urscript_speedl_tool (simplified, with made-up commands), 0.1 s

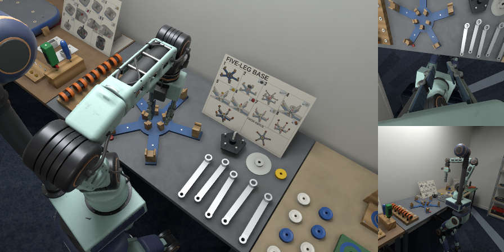R -63 704 555, -15 99 2, 95 15 -29, 39. Base. Camera 1091, 3 80 59, 100 -4 0

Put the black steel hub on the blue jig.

speedl(in_tool([0.131, 0.103, 0.076, -0.01, 0.07, 0.19]), a=5)
rq_move(184)
set_base([0.000, 0.000, 0.00])
